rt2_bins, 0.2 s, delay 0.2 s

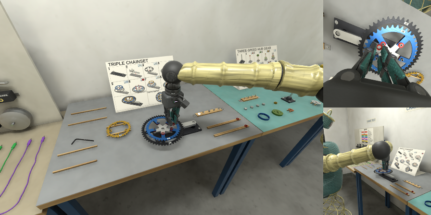R 641 -13 948, 1 -1 -100, -46 89 -1, 14. Base. Camera 137 5 1384, 81 5 -59, 6 -100 0

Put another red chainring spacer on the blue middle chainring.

0 123 150 126 128 128 128 233 128 128 128
